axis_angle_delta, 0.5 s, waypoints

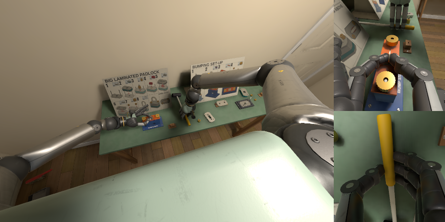R 463 -267 878, -3 6 -100, 0 100 6, 12, tips 0 -15 145, 23 14 146, 0 14 147, -23 14 147. L 482 -5 952, 6 -95 -31, -100 -6 -3, 0, tips 0 7 144, 23 -82 144, 0 -6 146, -23 -87 142. Base. Head -16 58. Camera 121 -20 1599, 50 -15 -85, -28 -96 0

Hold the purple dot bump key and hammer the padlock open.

right position: 0.1 0.5 -0.2; rotation: -0.99 0.16 -0.05 9.9; gripper: 0.0; thumb: 0.0 2.1 -1.0; index: 0.0 -1.2 -0.5; middle: 0.0 -1.2 -0.5; ring: 0.0 -1.3 -0.5
left position: 0.0 0.0 -0.1; rotation: 0.84 0.53 0.13 0.1; thumb: 0.0 -2.0 -1.2; index: 0.0 0.0 0.0; middle: 0.0 3.2 -2.1; ring: 0.0 -0.2 -0.1
base: 0.0 0.0 0.0
head: 0.1 -0.1
